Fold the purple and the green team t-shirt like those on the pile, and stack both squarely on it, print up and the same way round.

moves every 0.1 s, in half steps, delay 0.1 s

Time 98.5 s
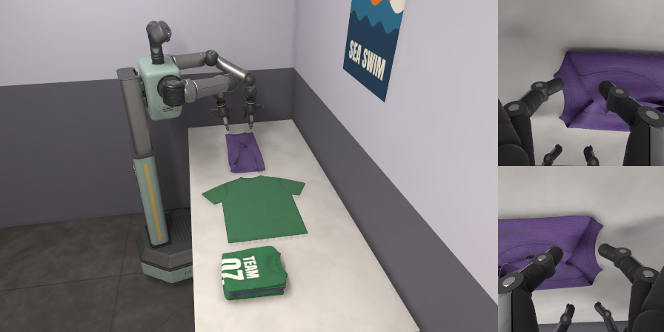C533 R462763787517598502485501599040t500470645i523603629m500528647r477602629e474665718 L500763792496600499515499401039t500530645i523397629m500473647r477398629e442657810

hold
hold
hold
hold
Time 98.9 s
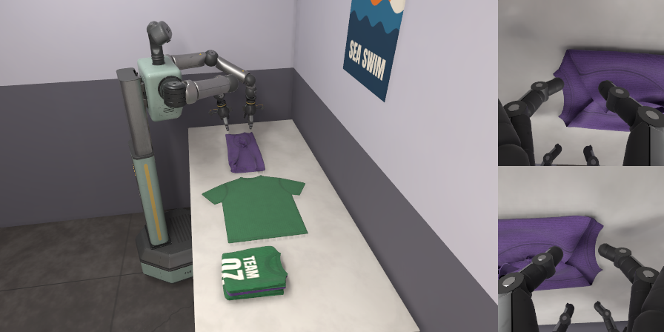C533 R464763785517599503484500599040t500470645i523603629m500528647r477602629e473666720 L501763791495600500515500401039t500530645i523397629m500473647r477398629e440657811

hold
hold
hold
hold
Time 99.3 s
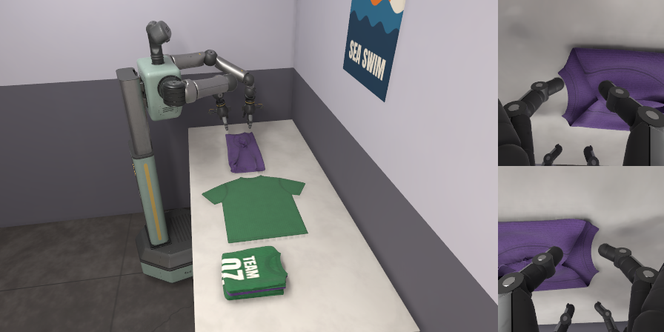C533 R462763787517599503484500599040t500470645i523603629m500528647r477602629e472666721 L499763793495600499516500401039t500530645i523397629m500473647r477398629e440657812

R500502496t500499500m500502500 L500502496t500502500m500498500
R500506498 L502506498
R502510496 L505510494
R505514494500500502500 L507514493
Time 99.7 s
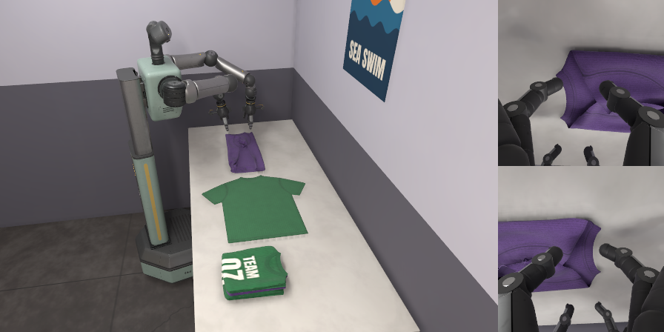C533 R463764786517599503484500599042t500469645i523603629m500529647r477602629e472666721 L500764792495600499515500401042t500531645i523397629m500471647r477398629e440658811

R507518495 L507516491
R507520495 L507516491
R507518495500502502500 L507518493
R505518494 L504520496
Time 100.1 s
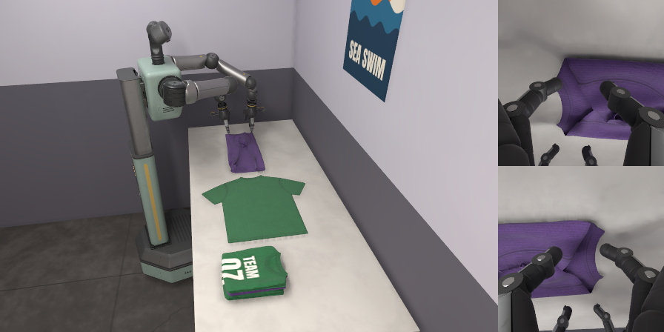C533 R464769786516599502484500599043t500469645i523603629m500529647r477602629e473668720 L502768790495600499515500401043t500531645i523397629m500471647r477398629e442660808

R502518496 L502518496
R502518496 L500518496500502500500
R502518496502500502500 L500520498
R502518498 L500520498
